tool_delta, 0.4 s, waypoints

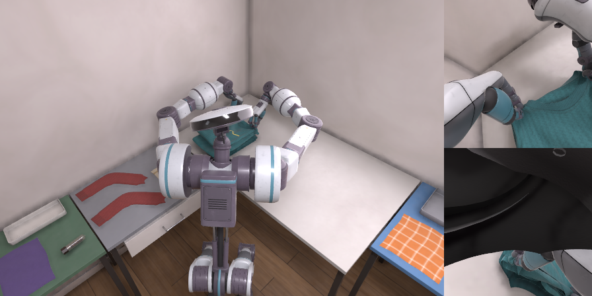R 155 1205 1554, -16 97 -16, -72 -23 -65, 0, tips 17 54 153, 31 66 156, 6 63 154. L 22 1207 1708, -18 97 -15, -72 -24 -66, 0, tips 21 -49 154, 29 -67 155, 6 -63 154. Base. Camera 1292, -3 66 75, 100 5 0

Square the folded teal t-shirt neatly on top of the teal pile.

R500496511500500500501t508524490i498478491m501491495 L500496510500500500501t504472488i500519492m501508496
